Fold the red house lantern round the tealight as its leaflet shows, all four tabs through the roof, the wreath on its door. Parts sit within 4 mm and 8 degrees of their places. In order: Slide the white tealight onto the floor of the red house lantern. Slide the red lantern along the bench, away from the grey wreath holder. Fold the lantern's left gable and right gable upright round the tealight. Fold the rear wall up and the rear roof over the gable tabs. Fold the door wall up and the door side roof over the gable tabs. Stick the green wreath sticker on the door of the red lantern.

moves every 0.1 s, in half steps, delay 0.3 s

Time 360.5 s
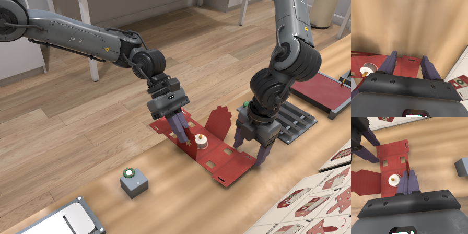C542 R506639385547570446425500434005e407564400 L549647383500600501560501420064e559538444

L500474513501540503500
L498472512501540503500
L495470515502538501500e525476500
L495470515502538501500
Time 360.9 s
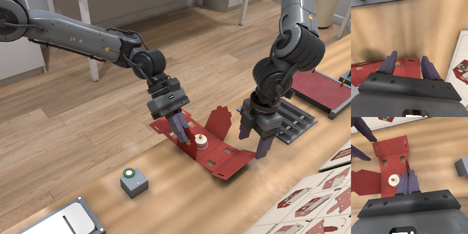C542 R506639385547570446424500434005e407564401 L550641384501600499536499407064e565535447

L497472516502538501500
L494474517500538500500
L492474516500538500500
L490478518502538501500
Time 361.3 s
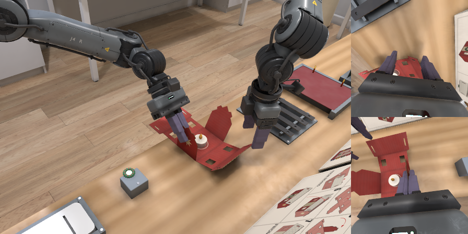C542 R507639385547570446424500435005e407564401 L549635387500600500508500400064e571530448

L488482515502538501500
L488488517500536500500
L488496515499534502500
L489510513493522508500
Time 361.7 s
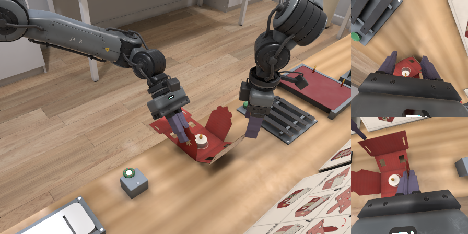C542 R507639385547570446424500435005e407564401 L547629391500600500478500402064e575526450

L489522513486506516500
L487530514481496523500
L483530511481490525500
L480520510481486525500
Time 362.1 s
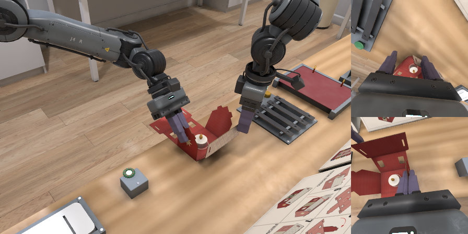C542 R507639385547570446424500435005e407564401 L544630394496600496459495409064e578525453

L476514509482484528500
L475506504483484530500
L475504504484484528500
L478504503488486523500
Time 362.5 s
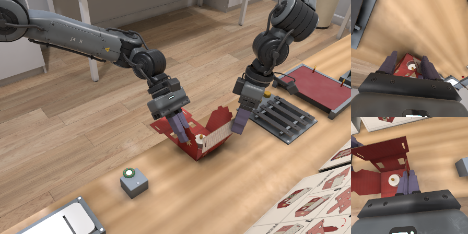C542 R507639385547570446424501435005e407564401 L540635396478596481469475408064e581529466

L482504502492488518500
L485504501494490517500
L484504503495490515500
L482502504500486513500
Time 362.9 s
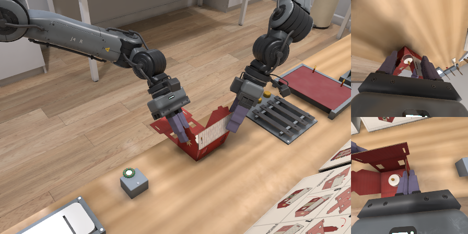C542 R507639385547570446424500435005e407564401 L536636397463587468486461409064e581532477

L477500507505484510500
L480498510508490503500
L483498513506496496500
L490500509501500498500
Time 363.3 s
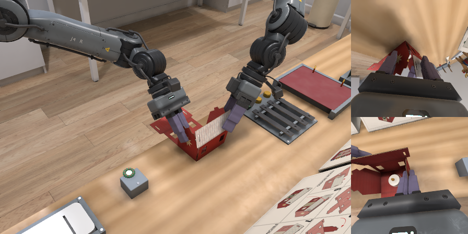C542 R507639385547570446424500435005e407564401 L532636398457583463499459409064e579534481

L491502507495502507500
L492506504491502514500
L491508501486502516500
L491508501485502518500
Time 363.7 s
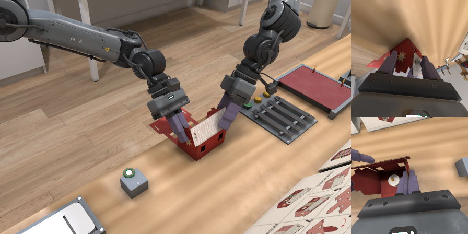C542 R507639385547570446425500434005e407564401 L529636399459583463502460408064e579535483

L491506501485502518500
L489506501486500516500e494508504
L491504501489500513500e495506502
L490502503
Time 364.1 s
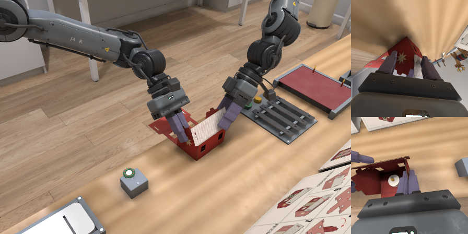C542 R507639385547570446425500434005e407564400 L528637399449573455507452413064e578536486

L490504505501502498500
L489504507507502492500
L491502507510500491500
L492504510510500491500
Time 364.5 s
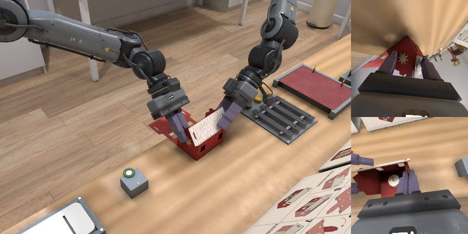C542 R507639385547570446425500434005e407564400 L528638400444567451511448416064e577537487

L492508510507502492500
hold
hold
L494508504496510499500
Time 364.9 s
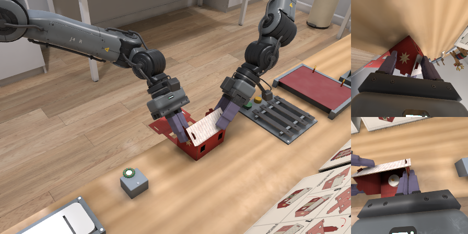C542 R507639385547570446425500434005e407564400 L527638400450574454508452413065e578537487

R502502501503502499525 L497510501491516497500
L501510498487518495500
L501510498487516495500
L501510498491512497500
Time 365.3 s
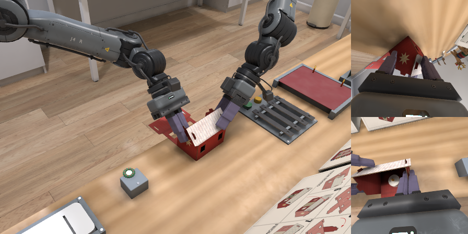C542 R507639385547570446425500434005e407564400 L528638400449573454505449414065e578536487

L503510499495510496500
hold
R497500501
R491498507
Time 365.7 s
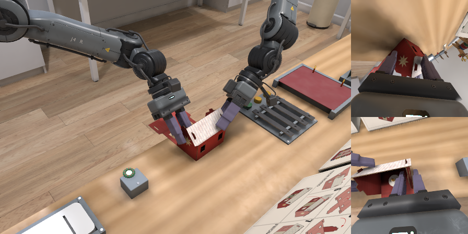C542 R507639385547570446424500434029e407564401 L529639399446569452496440420064e577537486

R484496516
R474496531
R467494541
R462492544
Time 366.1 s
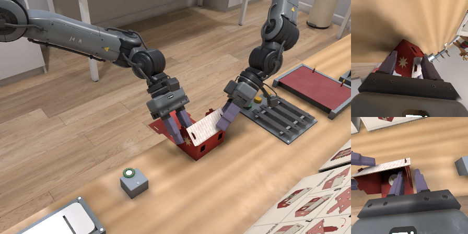C542 R506639386547570447424501435030e406564401 L529639399446569452494440420064e577537485

R462492542
R472494533
R483496519
R492498510 L499506504501502498500
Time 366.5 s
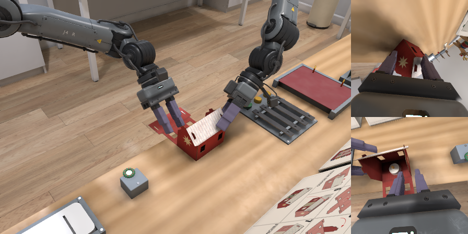C542 R498637395547570447424501435030e402563404 L529639399446569452494440420064e577537485

R496500505
hold
hold
R485504531499494497500
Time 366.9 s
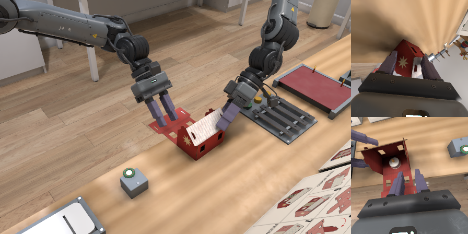C542 R495636399547570447424501435030e399563406 L529639399446569452493439421064e577537485

R470510562495486496470
R460520579494482494500
R464526581493480491500
R468534580493478491500
R475544578492478493500
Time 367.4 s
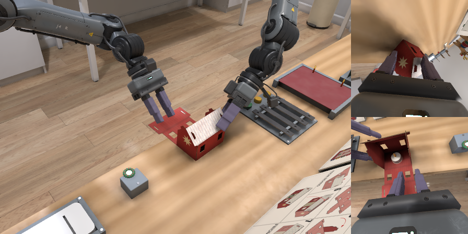C542 R492637406550569448428501431030e397562408 L529639399446569452493439421064e577537485

R485560569494480494500
R497572552496482494500
R518572515497490497500 L499504502
R536564483
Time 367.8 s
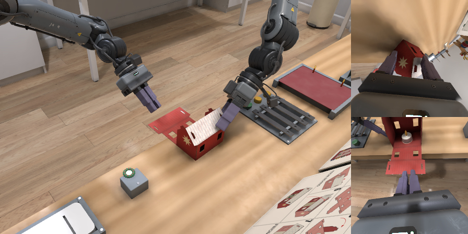C542 R485645423563562453440500420001e396562415 L529639399446569452493440421064e577537485

R542538464500498500500
R536510462
R523498470
R514496484
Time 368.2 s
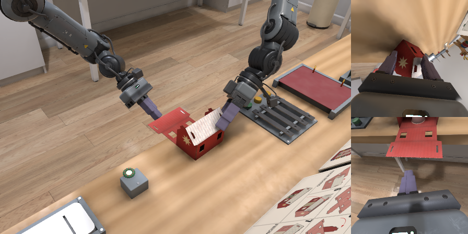C542 R489660428569558457447500415000e408563424 L528639399446569452493440421064e577537485

R506496494
hold
hold
hold
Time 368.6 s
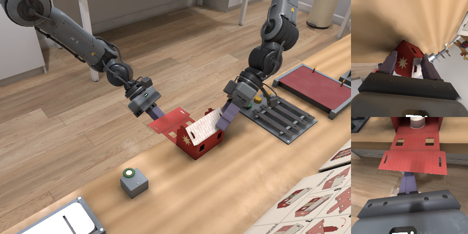C542 R495661421569558457447500415000e411564420 L529639399446569452493440420064e577537485

hold
hold
R497502501
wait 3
R503482499502508501500 L499508502
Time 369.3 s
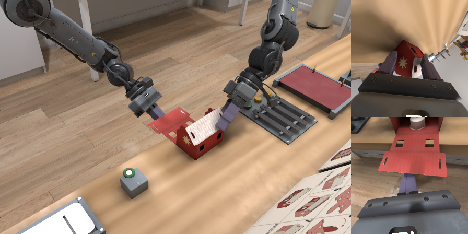C542 R495661421569559457447500415000e411564419 L529639399446569452493440420064e577537485

R507464498502514501500 L499512502
R507458498500510500500
R508456496
R511454493499500502500
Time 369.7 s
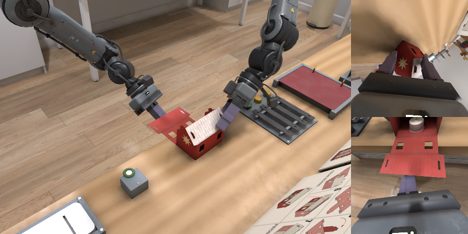C542 R495658421567559455444500417000e410564419 L529639399446569452493439421064e577537485

R515452493501500503500
R520454490503500503500
R522456486503500503500e495500471
R523462483502500505500 L499508504
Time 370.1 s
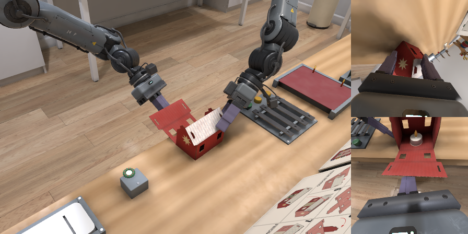C542 R498648420565560453442500419000e405564417 L529640399445568452494439421065e577537484

R526468479504500506500
R527474476504500506500
R526480473504500506500
R524486472502500505500
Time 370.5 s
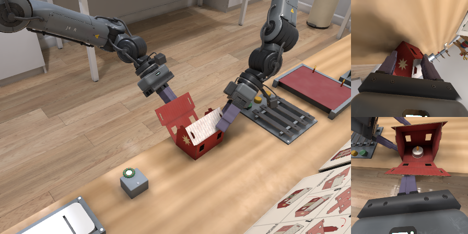C542 R503639416563563455442500419000e404564411 L529640399445568452494439421065e577537484

R524488472501500503500
R524492472502500501500
R521494476501500503500
R517496481502500505500
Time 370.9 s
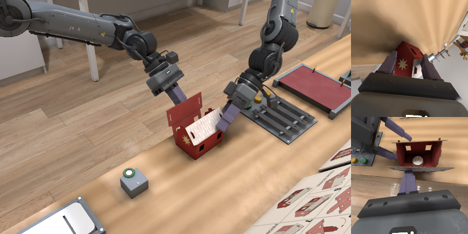C542 R509635410560567457442500419000e405564406 L529640399445569452494439421065e577537484

R516498484503500503500
R513500486503500503500
R510500489504500506500
R508498490506500506500e509502486
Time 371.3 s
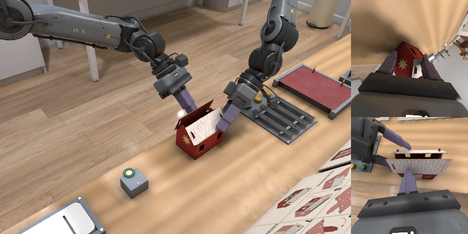C542 R513634405558570458442500419000e407564403 L529640398446569452494439421065e577537484

R507500492504500506500e511500481
R507502492502500505500e514500479
R507504492503500503500e512500483
Re508500488
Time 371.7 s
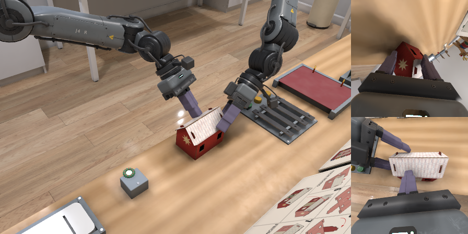C542 R514634404555574461442500419000e409564401 L529640398446569451494439421065e577537484

R506504494500500500500
hold
hold
R500498500
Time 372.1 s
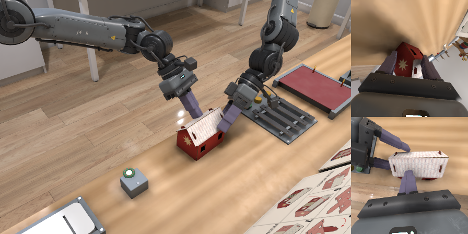C542 R515634403553576462442500419000e410564397 L529640398446569451494439421065e577537484

R494494506500500500500e502500488
R487488514e505498480
R478484516500500500540e496496488
R463484502500500500540e474494485
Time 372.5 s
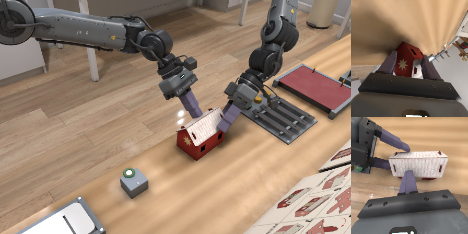C542 R514633403553576462441500419000e410564397 L529640398446569452494439421064e577537484

R446484479500500500540
R433484454499500497540
R427484437496500494535
R426484426494498492500
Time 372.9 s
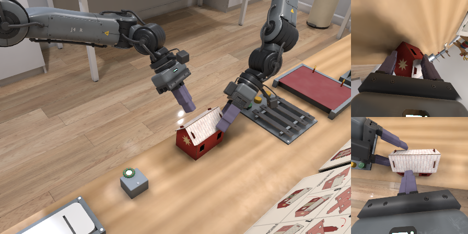C542 R508630404553576462442500419003e408563394 L529640399446569452494439421065e577537484

R429488423493498491500
R433492420493498491500
R433494420495498490500
R433500418493498489500
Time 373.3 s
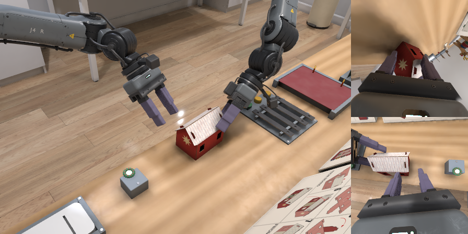C542 R492626390557572460442500418046e392557382 L529640399446569452494439421064e577537484

R436508421493498491500
R449516434494498492500
R462520451496498494500
R479522474
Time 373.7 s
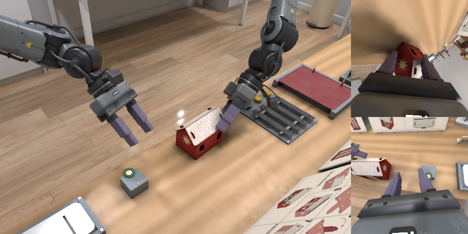C542 R477626371563565457443500418046e378544370 L529640399446569452494439421064e577537484

R491520489
R497512497
hold
hold
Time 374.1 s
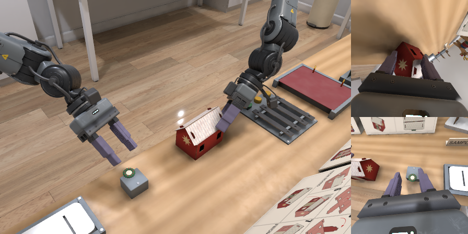C542 R470630362565562456444500417046e374539366 L529640399446569452494439421064e577537484

R503508497
R509518493501502498500
R514528490
R514532490
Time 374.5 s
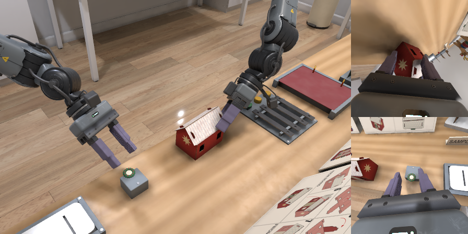C542 R470631362565562456444500417046e374539366 L529640399446569452493439421064e577537484

R507526492
R501518498
R500510500
R500506500
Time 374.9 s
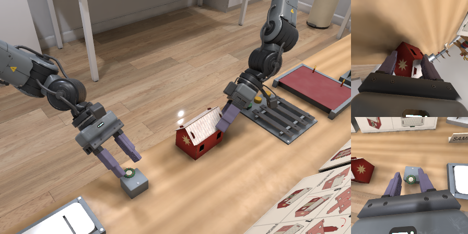C542 R473637359565561456444501417046e377542367 L529640399446569452493439421064e577537484

hold
hold
R499500502500500500475
hold
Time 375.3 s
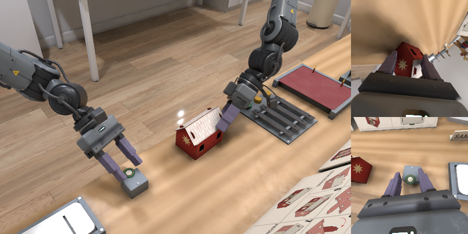C542 R473639359565562456444501417046e379544368 L529640399446569452493439421064e577537484

hold
hold
hold
hold
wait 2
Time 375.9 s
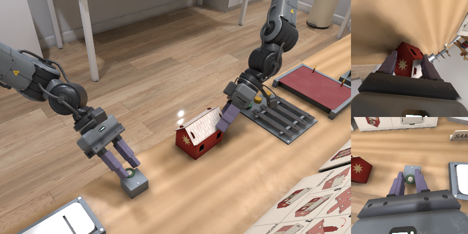C542 R473639359565562456444501417028e379544368 L529640399446569452493439421064e577537484

R497492501 L499508504
R499484504500502500490
R499474515508508496500
R503466528518518489500e489494501
R506474538534534480500
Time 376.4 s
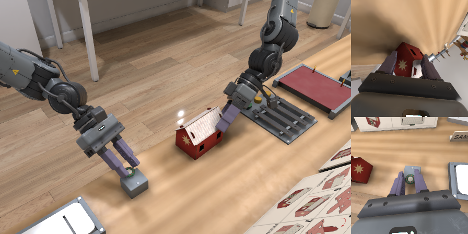C542 R473638359565562456443501418027e378543368 L529640398446569452493439421064e577537484

R511488548548548472500
R516498552558560467500
R518504551564566463500
R519508549564568463500
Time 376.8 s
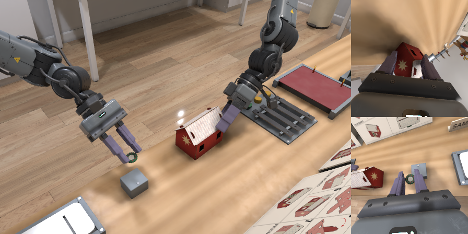C542 R474632366563563456430523433027e376543369 L529640398445569452494439421064e577538484

R520512547564570463500
R522512546562572462500
R525514545562572462500
R527514545559572463500
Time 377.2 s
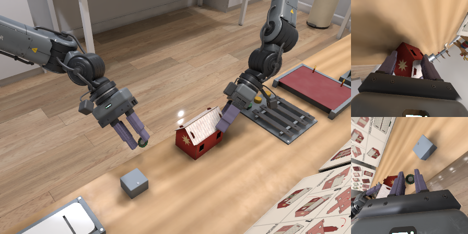C542 R479633377559567456423564494027e377549380 L529640399446569452494439421064e577538484

R527514543559574463500e521522567
R527516543559574463500
R529516540557574463500
R531516540555576462500
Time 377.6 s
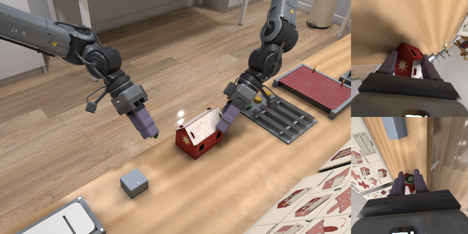C542 R485636387555571456461568562027e380555395 L529640399446569452493439421064e577538484

R531516540555578464500
R531516538552574467500
R534516537547568470500
R536516536536554476500
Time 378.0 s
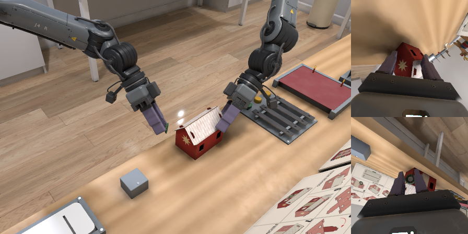C542 R491640396551575458524535591027e386558412 L529640399446569452493439421064e577538484

R537514534525540483500
R531512528517524489500
R525508519508510494500
R518504510
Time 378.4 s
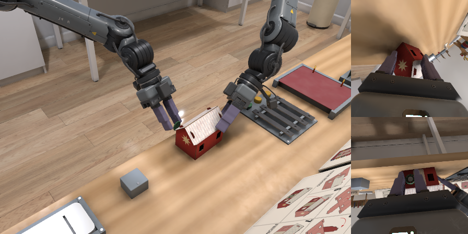C542 R500644404547578459568498573027e396559429 L529640399446569452493439421064e577538484

R512504508
R505502504500500500500
hold
hold
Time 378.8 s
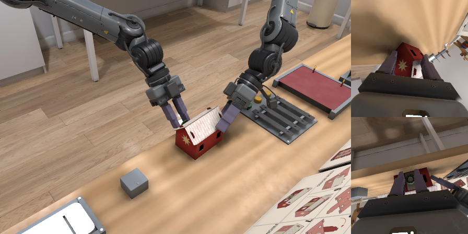C542 R505645407547578459573491567027e403559434 L529640399446569452493439421064e577538484

R503500492500498500500
R508502484500494500500
R508502484
R505500491
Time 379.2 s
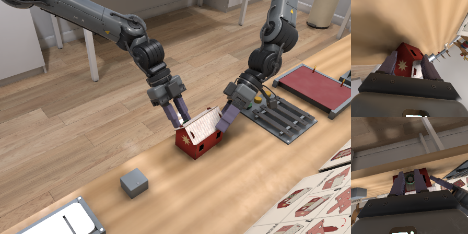C542 R505645408547578459573491567027e404560434 L529640399446569452493439421064e577538484

R506500496
R506500496
R504500495 L498506506
R506500494
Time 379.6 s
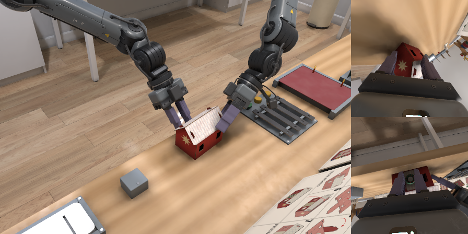C542 R507646405548578461572491569027e404560432 L529640399446569452493439421064e577538484

hold
R506500494500500500515 L496508505
hold
hold
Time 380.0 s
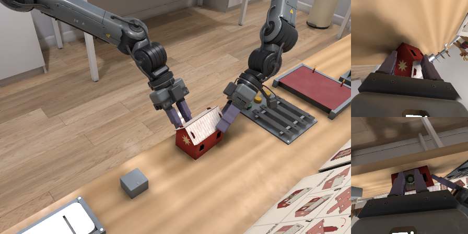C542 R507646404548579461572491569027e405560432 L529640399446569452494439421065e577538484

hold
hold
hold
hold
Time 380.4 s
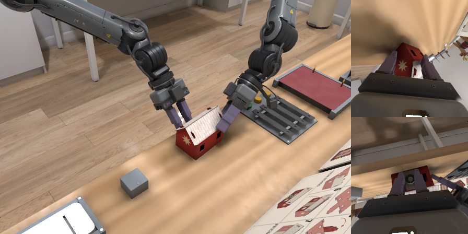C542 R508645404547579461572491569031e405561432 L529640399446569451494439421065e577538484

hold
R498500499 L496506505
R491498507500500500500 L497504503503500499500
R474488527e475492506 L499502502500500500500
R455472544 L502498501
R450452546 L509488503
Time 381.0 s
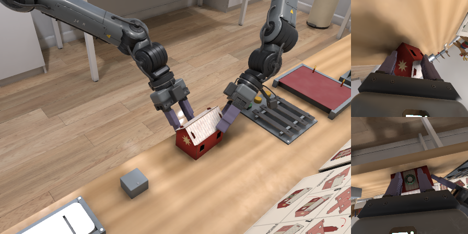C542 R508646404548579461571491569042e405561432 L529640398446569452494439421064e577538484

R455440539 L519478507
R469450527 L530462517
R482470515 L539450528
R496486505 L544448532
